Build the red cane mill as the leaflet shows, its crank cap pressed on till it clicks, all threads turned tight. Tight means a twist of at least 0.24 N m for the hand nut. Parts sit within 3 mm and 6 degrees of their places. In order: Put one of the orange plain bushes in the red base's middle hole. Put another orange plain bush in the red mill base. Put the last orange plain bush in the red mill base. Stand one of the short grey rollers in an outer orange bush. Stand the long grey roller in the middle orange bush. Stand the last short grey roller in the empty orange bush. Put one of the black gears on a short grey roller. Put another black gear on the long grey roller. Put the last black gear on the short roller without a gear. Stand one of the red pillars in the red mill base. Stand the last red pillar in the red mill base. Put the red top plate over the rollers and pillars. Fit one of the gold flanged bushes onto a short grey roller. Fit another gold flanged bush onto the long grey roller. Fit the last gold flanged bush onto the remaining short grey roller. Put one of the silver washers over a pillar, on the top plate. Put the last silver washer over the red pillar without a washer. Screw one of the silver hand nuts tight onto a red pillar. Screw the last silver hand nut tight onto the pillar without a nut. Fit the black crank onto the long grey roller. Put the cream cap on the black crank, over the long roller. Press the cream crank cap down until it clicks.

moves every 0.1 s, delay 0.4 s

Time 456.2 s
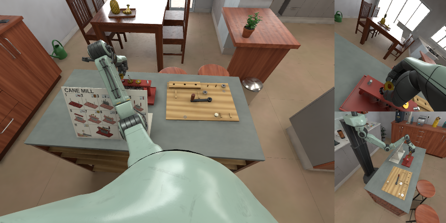C556 R430639410499600499514501599023t519535648i530577650m507576649r486551567e468624315 E511556

R500500499
hold
hold
hold
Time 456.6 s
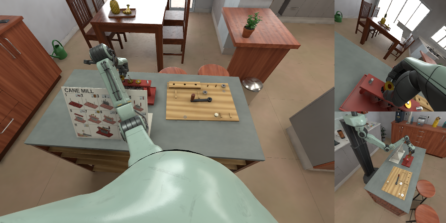C556 R431640410498600499514501599023t519535648i530577650m507576649r486551567e468625314 E511556

R500501499501500500500
R500503499502499501500
R500507499
R500509499
R500507500
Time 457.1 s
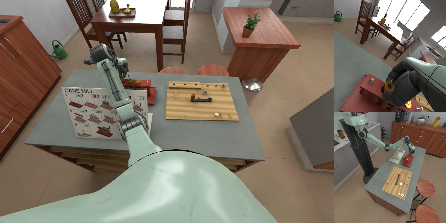C556 R431641410498600500514501599023t519535648i530577650m507576649r486551567e468626314 E511556

R500504500
R500502500
R500501500
R499501500
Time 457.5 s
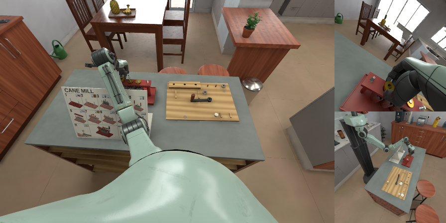C556 R431644410498600501513499599023t519535648i530577650m507576649r486551567e469627313 E511556

hold
R500500499
R501499499
hold
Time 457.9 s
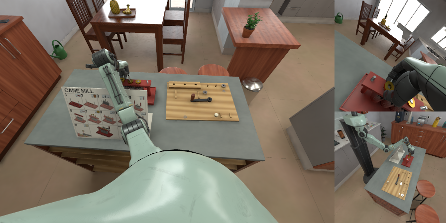C556 R431645410498600501513500599023t519535648i530577650m507576649r486551567e469628312 E511556

R501500500t503537485m501483493
R500500501
hold
R500501500
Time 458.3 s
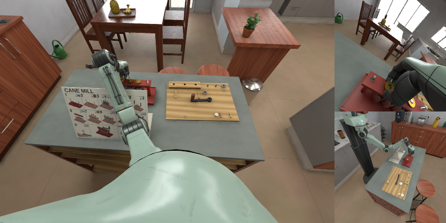C556 R431645410498600501513499599023t519535648i530577650m507576649r486551567e469628312 E511556

R500503499
hold
hold
hold
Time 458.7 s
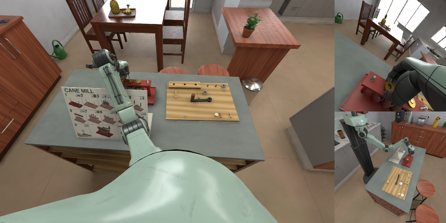C556 R431645410498600501513500599023t518535648i530577650m508577650r486551567e469628312 E511556

Rt502519495i499489497m500491497
Rt500501500i500499500m500499500
Rt500499500i500501500m500501500
hold
Rt500501499i499501499m500501500
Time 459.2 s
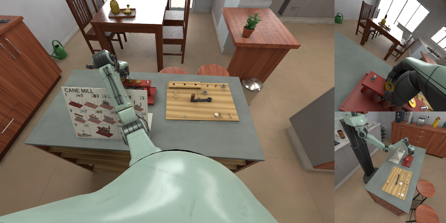C556 R431645410498600501513499599024t518534648i530577650m508577650r486551567e469628312 E511556

Rt500500499i499501500m500502501
Rt500496499i499505500m500506500r500500501
Rt501494500i500507500m500509500r500498506
Rt502496501i501506500m500509500r500497508
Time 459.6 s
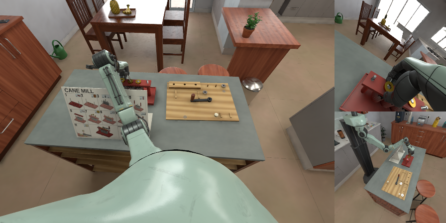C556 R431646410498600501513499599028t518532648i530579650m508578650r486551567e469628312 E511556

Ri501502500m500506501r500497508
Rt501501501i501499500m500504501r500499506
Rr500500504
Rm500502501
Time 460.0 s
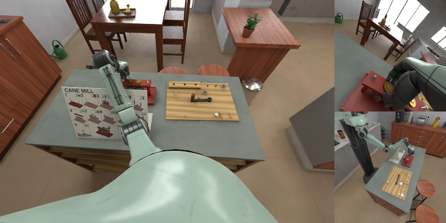C556 R431646410498600501513499599038t518527648i529585650m508584649r486550571e469628312 E511556

hold
Rm500501501r500500501
R500499500m500500501
R500497500
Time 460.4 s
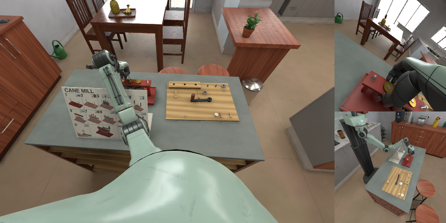C556 R431646410498600501513499599039t519527649i531585650m508587649r486548579e469628312 E511556

R500492500
R500487500m500498500
R500488500
hold
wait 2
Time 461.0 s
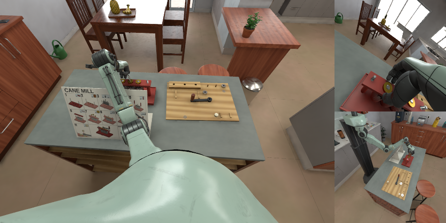C556 R431643410498600501513499599039t519527649i531585650m508587650r486548580e469627313 E511556

Rt500499500i500502501m500499499
R500499500t500491502i498512503m499489493
Rt500476502i496526502m498477475
Rt500469500i493530499m499471454
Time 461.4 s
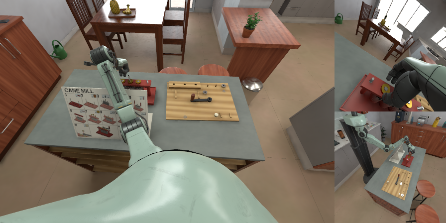C556 R431641410498600501513500599038t519527649i531585650m508585650r486548580e469627313 E511556

Rt500471497i493526496m501482453
Rt500482496i493514496m501495473
Rm501498491
Rm501499495
hold
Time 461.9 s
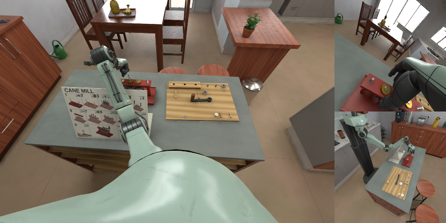C556 R430641410498600501513500599067t519499651i525616651m507555611r486548580e469626313 E511556

Rm500500497
hold
hold
hold
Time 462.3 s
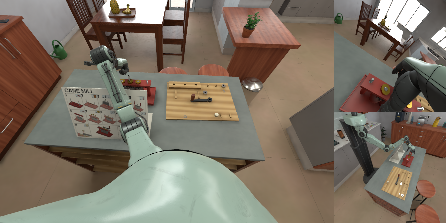C556 R430641410498600501513499599082t519487647i520625648m508552593r486548580e469626313 E511556

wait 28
R501495500t500507502i500498501
R504489501500501500500t500511501i500495501
R512482504500503500500t500513501i500492501
R523478505500504500500t500511500i500491501
R536481504500506500500t500510500i500490500
R545488502500508500500t500510499i500490500
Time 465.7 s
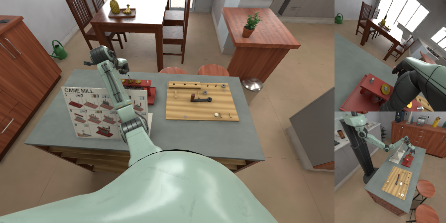C556 R431640410498600501513500599081t519488648i520624649m508552590r486548580e469626314 E511556

R550494498500508499500t500510495i500490500
R550499493499508499500t501511488i500490495
R549504489499508500500t502510483i500490489
R548506486499508499500i502491484
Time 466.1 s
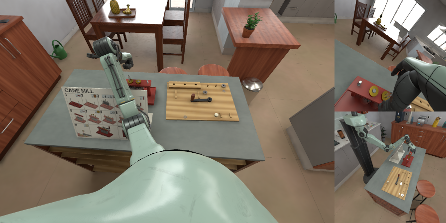C556 R443631412497600501521499598056t519506649i520610650m508552590r486548580e474625317 E511556

R547508482499508499500t501506492i502491486
R545510480500508499500t501507497i502491492
R544512478499509499500i501491497
R543513476499509499500t500507499
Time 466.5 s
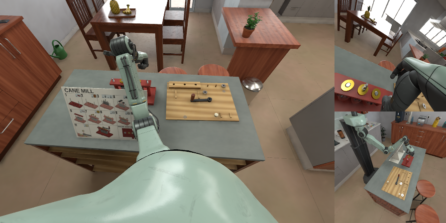C556 R465631409498600501533499595034t521521634i520595641m508552590r486548580e483631315 E511556

R541515474499508500500t500504500i500498500
R540516473499508500500t500502499i501493498m500500498r500500499
R539517472499508499500t500497500i500499500m500501500r500501500
R537518471499508499500t501500500i500499500m500500501
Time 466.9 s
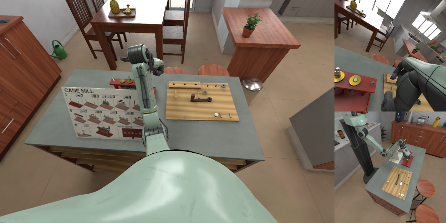C556 R486636400499600501545499589021t522528629i523583630m508552590r486548580e492639308 E511556

R536520470499509499500t500502500i500498500m500500501
R535521470499509499500t501509497i502491497m500500497r500500497
R533523470499508499500t500501500i500501501m500500499r500499500
R530526470499508500500t500499501m500500501
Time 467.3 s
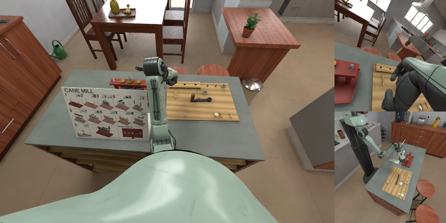C556 R502642389499600501554500584016t522530628i523579629m508552589r486548579e498646301 E511556

R528530471499508500500r500500502
R525532474499508499500
R518534480499506499500
R511532487
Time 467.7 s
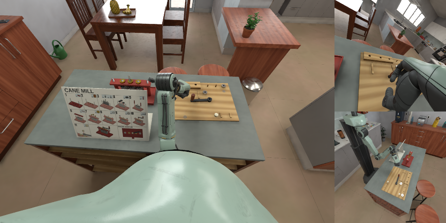C556 R519653375499600501566500575011t523534628i524577630m508552588r486548579e505655283 E511556

R505524493500501500500
R501515498
R500508500
R500504500
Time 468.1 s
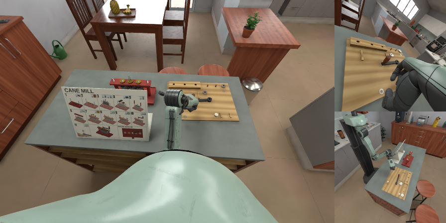C556 R529667364499600500573501568015t523533629i523580631m508553590r486549580e507659269 E511556

hold
hold
hold
R501502503
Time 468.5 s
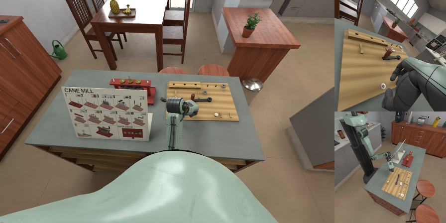C556 R530673363499600500573501568015t523533629i523580631m508553590r486549580e507660266 E511556

R502504505
R502507506
R502510506
R502514503
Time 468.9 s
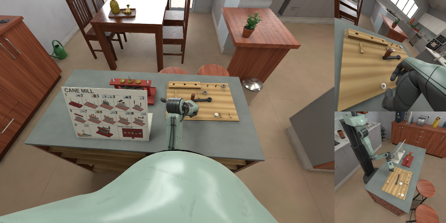C556 R530674364499600500573501568015t523533629i523580631m508553590r486549580e507660266 E511556

R501516500
R500515499
R500511500
R500506500
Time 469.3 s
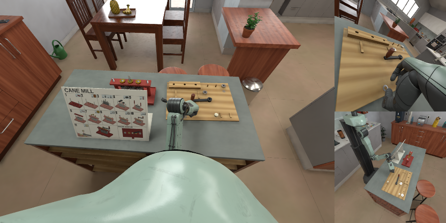C556 R531679366499600500573501568015t523533629i523580631m508553590r486549580e507660266 E511556

hold
hold
Rt500504500i500497501
Rt499505500i500496501
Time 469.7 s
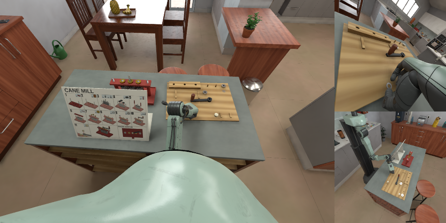C556 R531683366499600500573500568014t523533629i523580630m508553590r486549580e507660264 E511556

Rt500504500i501495501
Rt500502500i501495500
R499502499t500502500i500495500
Ri500495501
Rt500502500i500496501
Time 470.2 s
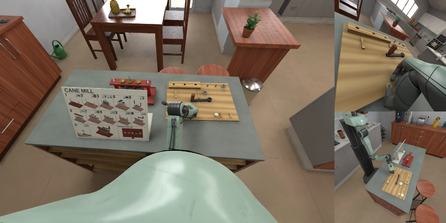C556 R531683366499600500573500568009t522536629i523577630m508553590r486549580e507660264 E511556

Rt500503500i500496501
Rt500500499i500499500
Rt500502498i500498498m500500497r500500497
Rt501503498i501497498m500499496r500500496
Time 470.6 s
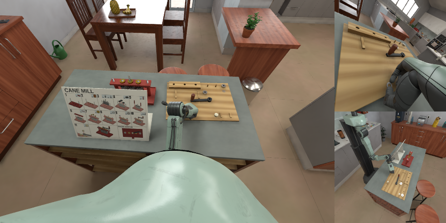C556 R531683366499600500573500568004t522539629i524571630m508553590r486549580e507660263 E511556

Rt501504498i501496499m500500496
Rm500500496r500500497
Rm500500496r500500497
Rm500500496r500500497
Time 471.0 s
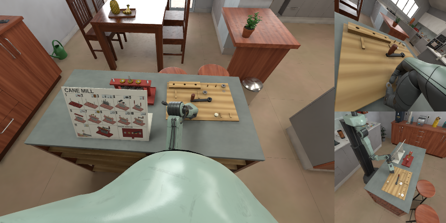C556 R531683366499600500573500568004t522538629i524570630m508553588r486549578e507661263 E511556

R500500500m500500496r500501497
R500496500m500500497r500501497
R499489500m500501497r500501497
R499483501
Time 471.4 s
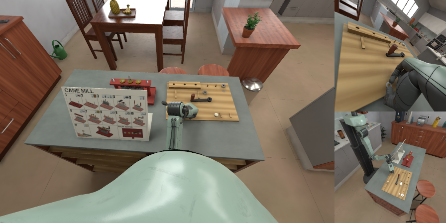C556 R531683366499600500573500568004t522538628i525570630m508552583r486549574e507661263 E511556

R497477503t500503499i500497498m500501500r500501499
R493470507i500498499m500500502r500500501
R488465512m500499503r500500502
R482462518
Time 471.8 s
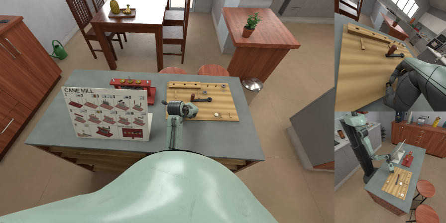C556 R531680366499600500573500568004t522538628i525570631m508553578r486550570e507660265 E511556

R476463522m500500502r500500502
R472466525
R469469527
R466472528500500500500i500497498
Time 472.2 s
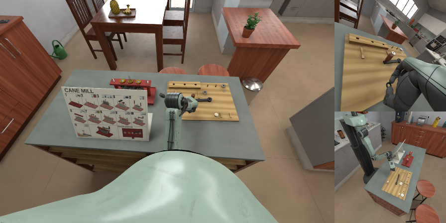C556 R527666370499600500573500568004t522538628i524570631m508553580r486550571e506657277 E511556

R464475527501500500500t501504499i501496498m500500499r500500499
R462477526502500500500i501495498m500500498r500500498
R461479526503500499500
R460481525503500499500m500500498r500501498
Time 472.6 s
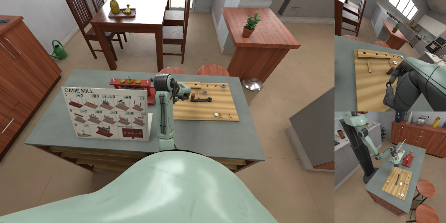C556 R515653380499600500573500568004t522539628i524570631m508553582r486550573e502651291 E511556

R458483525
R457484524
R457485523500500501500
R456487521
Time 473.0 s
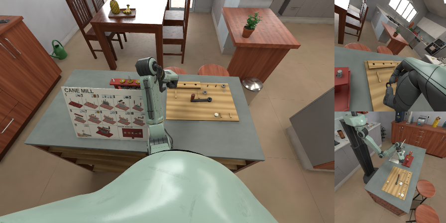C556 R496641393501600503574497568004t522538629i524569631m508553580r486550571e490641306 E511556

R454489520499500501500
R453491518498500501500
R452492516498500502500
R451494514
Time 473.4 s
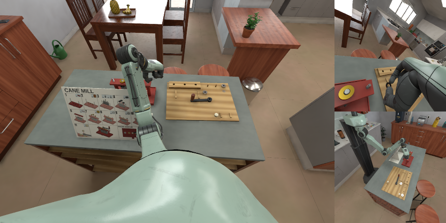C556 R479635402501600503574497567004t522538629i524569631m508553579r486551570e482632313 E511556

R450496511
R450499508
R450503505
R450508501
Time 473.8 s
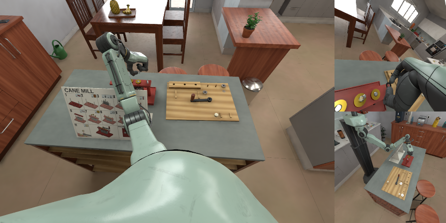C556 R458631409500600500574500567004t522538629i524569631m508553579r486551570e470619320 E511556

R455513497
R464517495
R475520495
R486520496
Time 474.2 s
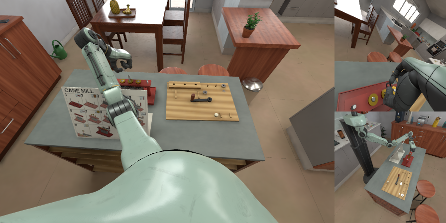C556 R433631413499600500574501567004t522538629i524569631m508553579r486551570e455604322 E511556

R493518497m500501499
R498513499t500503499i500497499m500500501r500499501
R500507500i500497498m500500502r500499502
R501503500m500499503
